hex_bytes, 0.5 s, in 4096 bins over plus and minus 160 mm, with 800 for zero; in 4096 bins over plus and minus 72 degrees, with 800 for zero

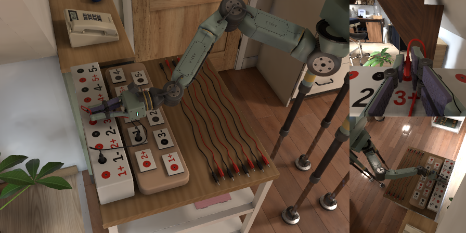R -211 791 702, -94 6 -32, -32 -3 95, 11. Base. Camera 920, 3 75 66, 100 -4 0

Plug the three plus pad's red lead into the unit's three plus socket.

76C80881A8027D1800FFF800800800
